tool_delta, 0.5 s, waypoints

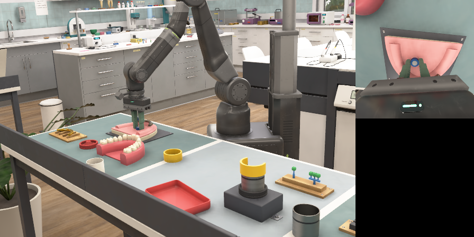R -185 474 1607, 0 100 0, -80 0 60, 22. Base. Camera 515, -1 27 96, 100 5 0

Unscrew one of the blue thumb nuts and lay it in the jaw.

R500500500500500500515 B500500500
